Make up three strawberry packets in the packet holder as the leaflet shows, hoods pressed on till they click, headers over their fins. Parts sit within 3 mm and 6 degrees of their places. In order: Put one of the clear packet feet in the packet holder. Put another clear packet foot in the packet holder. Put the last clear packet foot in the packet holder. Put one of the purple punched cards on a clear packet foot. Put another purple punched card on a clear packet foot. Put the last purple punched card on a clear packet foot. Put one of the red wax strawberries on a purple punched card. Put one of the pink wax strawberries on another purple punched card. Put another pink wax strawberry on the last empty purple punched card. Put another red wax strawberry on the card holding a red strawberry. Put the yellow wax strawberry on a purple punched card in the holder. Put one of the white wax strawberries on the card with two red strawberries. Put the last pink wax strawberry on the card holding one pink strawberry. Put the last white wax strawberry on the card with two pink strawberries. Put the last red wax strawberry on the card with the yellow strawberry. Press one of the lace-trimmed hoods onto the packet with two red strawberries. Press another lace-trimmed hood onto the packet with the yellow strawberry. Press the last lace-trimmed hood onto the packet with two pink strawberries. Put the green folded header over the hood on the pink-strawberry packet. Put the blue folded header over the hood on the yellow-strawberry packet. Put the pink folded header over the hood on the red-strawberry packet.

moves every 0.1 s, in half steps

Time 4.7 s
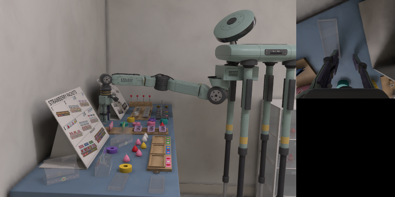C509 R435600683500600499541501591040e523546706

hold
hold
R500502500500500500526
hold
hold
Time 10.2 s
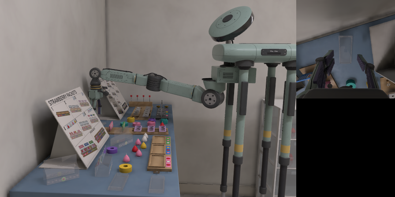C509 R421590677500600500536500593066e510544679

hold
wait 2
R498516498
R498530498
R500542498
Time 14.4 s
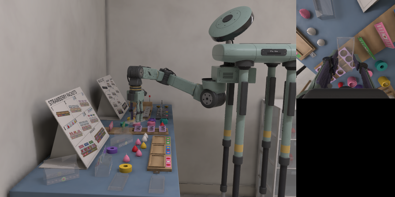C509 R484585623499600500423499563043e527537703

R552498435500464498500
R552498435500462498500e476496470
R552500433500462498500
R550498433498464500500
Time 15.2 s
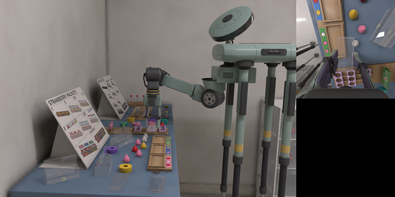C509 R507586594500600501401500514043e515536685

R544530442498480500500e476504452
R531536461498488498500
R516532480
R505522493
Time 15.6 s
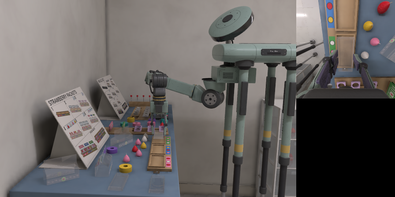C509 R513593586500600500400500507043e510538677

R502512498500500500500
R500504500
hold
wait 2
R500502500
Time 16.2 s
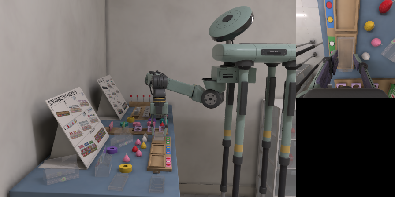C509 R513594586500600500400500506043e510539677

R500506500
R500510500500502500500
R502512500
R502512500
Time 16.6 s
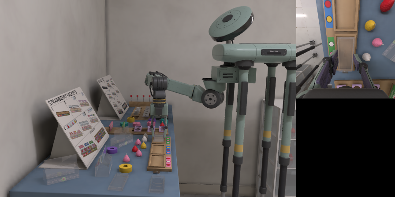C509 R513596586500600500400500507043e510540677

R500510502
R500510502
R500508500
R500504500500500500511
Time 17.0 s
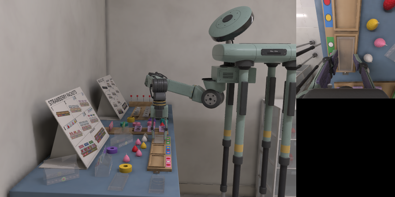C509 R513598586500600500400500507043e510541677

hold
hold
hold
hold
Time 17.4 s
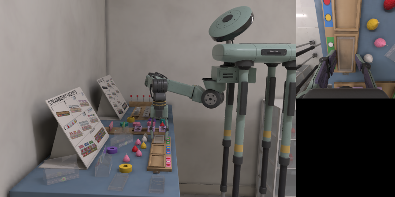C509 R513598586500600500400500507055e510541677

hold
R498486498
R497472495500500502511
R490462482
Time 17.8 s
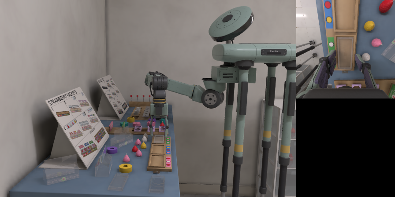C509 R513594585499600500400499507058e510539676

R480458463500502500500e493476463
R465466438e486478438
R454478422500504500500e482486420
R450488414500504500500e483494414
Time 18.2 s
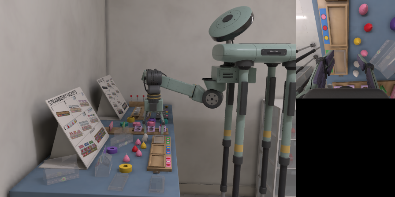C509 R505587571500600500400500510066e507535664

R450490412500504500500e486496411
R450490412e490498410
R450490412498504502500e495502413
R453494416498504502500e499506414
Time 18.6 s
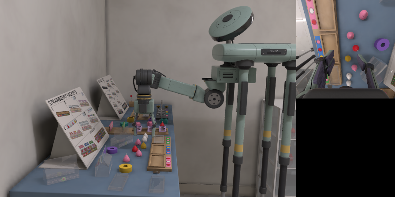C509 R494585552501600500401501512066e505535644

R456498421498504502500e504504418
R463504436
R472512453498502502500
R482518473
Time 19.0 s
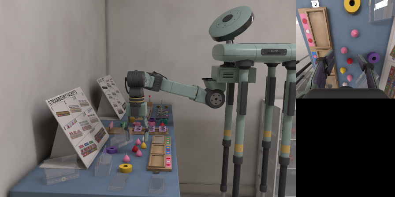C509 R487586540501600500401501514066e506537628

R492518489
hold
R500504500
hold
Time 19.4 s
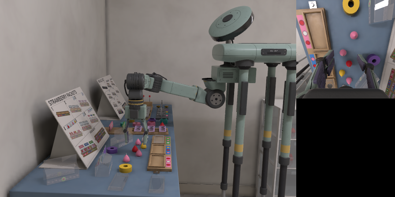C509 R486588539500600500401500514066e506538627

hold
hold
B500503500
B500509500
B500516500
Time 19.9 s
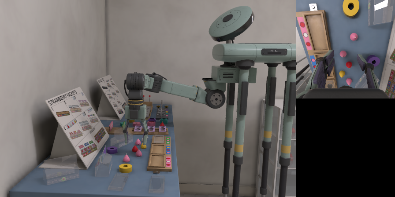C509 R486588537500600500401500514066e506538625

B500522500
B500527500
B500532499
B499536499
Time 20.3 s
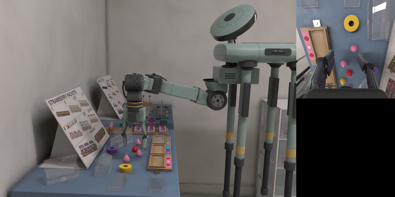C509 R485588524500600500401500514066e505538614

B499539500
R500500498 B500540500
B500540500
B500539499
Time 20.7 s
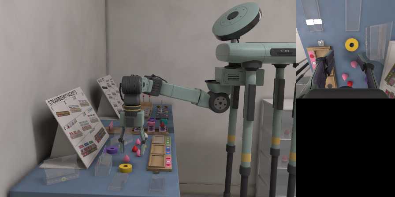C509 R484588507500600500401500514066e504538597

B500537499
B500536500
B500531500
B500526500
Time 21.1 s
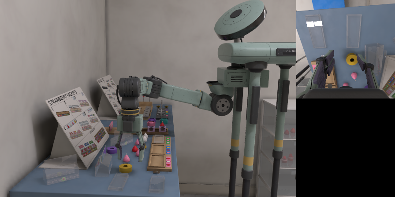C509 R483589492500600500401500514066e503538581

B499521500
B499516500
B500510500
hold
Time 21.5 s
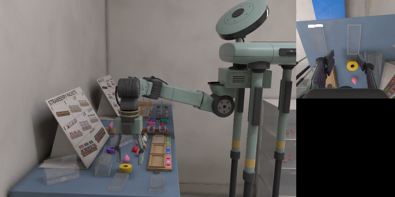C509 R483588486500600500401500514066e502538574

hold
hold
hold
hold
hold
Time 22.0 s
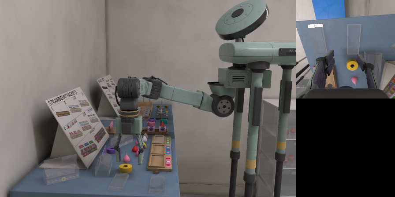C509 R483588486500600500401500514066e502538574

R490502490
R478506480
R465512468
R460512465
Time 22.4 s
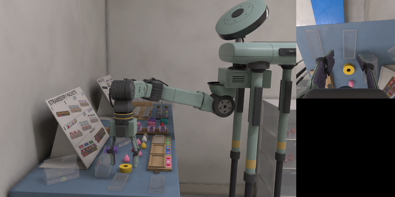C509 R477590481500600500401500514066e503540568

R467510470
R480506482
R490502492
R498500498
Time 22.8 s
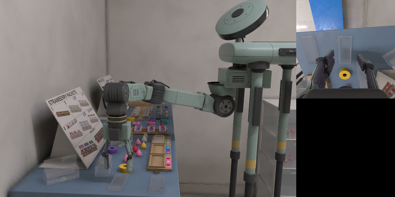C509 R473591478500600500401500514066e505542561

hold
hold
hold
R502514500
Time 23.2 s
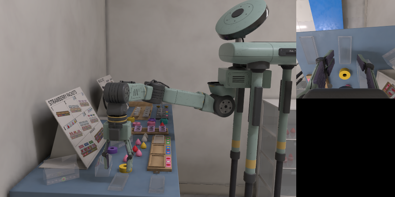C509 R473591478500600500401500514066e505542562

R506528499
R504540499500498500500e495516503
R502542500e495516503
R500534500e496512503
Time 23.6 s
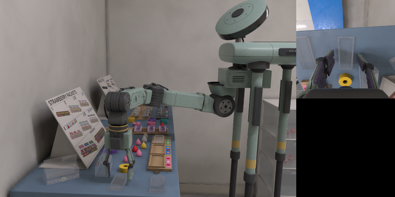C509 R474599478500600500401500513066e504545563

R500522500
hold
hold
hold
R500500500500500500474
